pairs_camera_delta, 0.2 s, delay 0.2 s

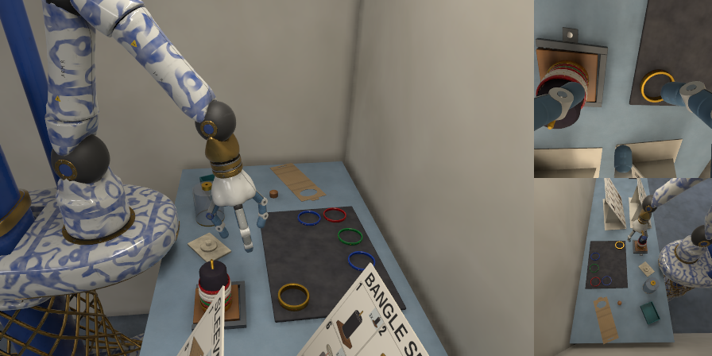R -48 117 809, 18 87 46, 94 -2 -33, 76, tips 0 -46 146, 39 23 147, -40 23 146. Base. Camera 673, -2 -87 -50

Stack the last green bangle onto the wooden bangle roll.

position x=+77 y=-15 z=+54 rotation rx=+0.3 ry=+5.6 rz=-13.6 grip=+1 thumb thumb_x=+0 thumb_y=-1 thumb_z=+0 index index_x=+0 index_y=+0 index_z=+0 middle middle_x=+0 middle_y=-1 middle_z=+0 | base forward=+0 left=+0 turn_left=+0.0
